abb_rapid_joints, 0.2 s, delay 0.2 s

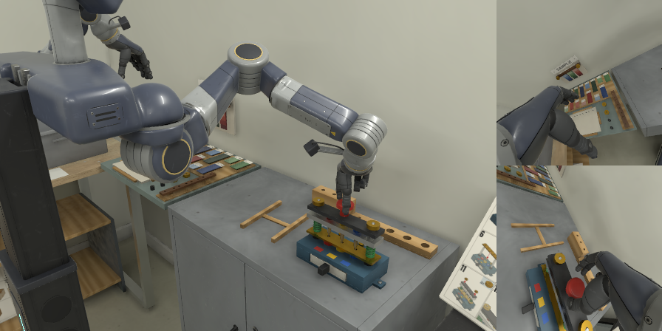R joints -9 109 110 90 -77 -89 -121, 491 -339 1076, 0 0 -100, 76 65 0, 55, tips 15 12 124, 24 82 126, 7 81 125, -10 40 66, -22 39 59. L joints 87 99 -31 117 99 -113 48, 322 330 1303, 0 -1 -100, -97 -26 0, 96, tips 15 12 123, 21 -106 124, 4 -106 125, -13 -107 122, -28 -104 102. Torso joints 666. Base. Camera -254 -840 1555, 61 69 -40, 74 -67 -2
T_ROB_R: MoveAbsJ [-8.8,108.7,110.2,90.1,-76.7,-88.8,-121.4], vmax, fine, tool0;
T_ROB_R: g_MoveTo 54.6;
T_ROB_R: Set_thumb [14.9,11.9,124.2];
T_ROB_R: Set_index [24.0,81.6,125.5];
T_ROB_R: Set_middle [6.5,81.4,125.2];
T_ROB_R: Set_ring [-9.7,40.0,65.6];
T_ROB_R: Set_little [-21.6,39.0,58.9];
T_ROB_L: MoveAbsJ [87.3,98.9,-30.7,117.2,98.8,-113.0,48.2], vmax, fine, tool0;
T_ROB_L: g_MoveTo 96.0;
T_ROB_L: Set_thumb [15.0,12.0,123.1];
T_ROB_L: Set_index [21.1,-105.7,124.2];
T_ROB_L: Set_middle [4.0,-106.2,125.3];
T_ROB_L: Set_ring [-12.5,-106.9,121.5];
T_ROB_L: Set_little [-28.1,-104.4,102.2];
Set_torso [666.0];
Set_base [0.0,0.0,0.0];

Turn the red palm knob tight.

T_ROB_R: MoveAbsJ [-13.2,109.1,109.8,92.7,-75.7,-87.5,-120.3], vmax, fine, tool0;
T_ROB_R: g_MoveTo 44.1;
T_ROB_R: Set_thumb [15.2,12.2,124.2];
T_ROB_R: Set_index [24.0,81.7,125.5];
T_ROB_R: Set_middle [6.5,81.2,125.2];
T_ROB_R: Set_ring [-9.8,40.2,65.1];
T_ROB_R: Set_little [-21.3,39.0,58.7];
T_ROB_L: MoveAbsJ [87.2,98.9,-30.9,117.2,98.6,-112.9,48.1], vmax, fine, tool0;
